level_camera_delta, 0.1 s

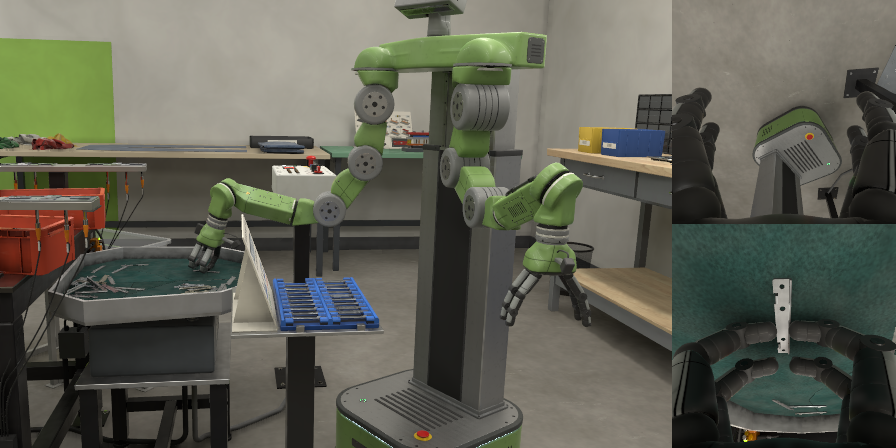R -401 509 1912, -34 94 7, -19 0 -98, 9, tips 18 -13 130, 18 12 130, -18 12 130, -18 -13 131. L 415 400 1205, 0 100 0, -100 0 -4, 126, tips 18 74 147, 18 -74 147, -18 -74 147, -18 74 147. Base. Camera 514, 0 18 98, 100 -2 0

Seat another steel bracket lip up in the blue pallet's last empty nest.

R501503499500500500494t500503500i500497500m500495500r500505500 L500500500500500500500
